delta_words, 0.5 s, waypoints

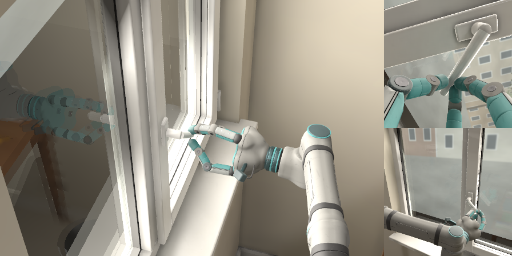R -1 1086 1088, -94 -2 33, 25 -71 66, 14, tips 0 -10 174, 7 19 180, -7 19 181. Camera 2437, 0 69 72, 100 1 0

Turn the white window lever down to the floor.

R left 20 down 27 near 39 tipnear 21 ccw 2 tipleft 6 close 14t500504497i484474483m517472482
